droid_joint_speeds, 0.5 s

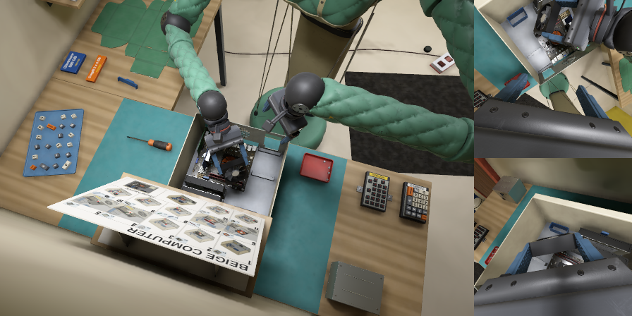R joints 39 23 -54 107 45 -62 5, 747 115 223, 36 63 -68, 84 -54 -5, 79. L joints 74 56 -76 127 87 -83 46, 613 172 372, 2 -24 -97, -40 -89 21, 97. Torso joints 914. Base. Camera 993 332 1138, -28 -23 -93, -61 80 -1

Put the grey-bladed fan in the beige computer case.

[0.19, -0.60, -0.12, -0.69, -0.56, -0.71, 0.90, 0.37, 0.15, 0.02, -0.07, 0.09, 0.01, -0.38, -0.01, 0.12, 0.005, 0.000, 0.000, 0.000]
